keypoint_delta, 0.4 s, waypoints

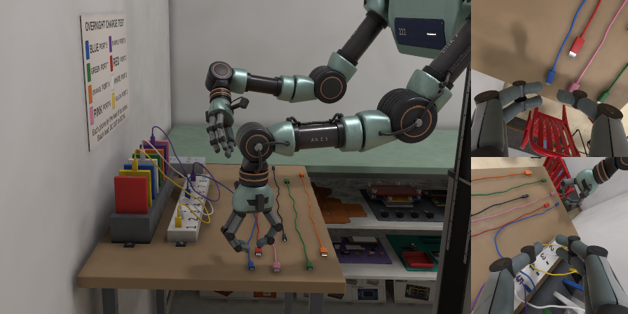R -25 350 1312, 9 69 -72, -47 -61 -64, 19, tips 0 -19 145, 12 17 146, -12 18 147. L 41 489 1015, 0 100 1, 94 0 35, 19, tips 0 19 130, 12 -17 131, -12 -17 130. Base. Camera 1398, 0 27 96, 100 -1 0

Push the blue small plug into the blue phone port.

R501500499501503505496498499t500500500i500500500m500501500 L500510500496500498505500501t500501500i500500500m500500500 B500500500
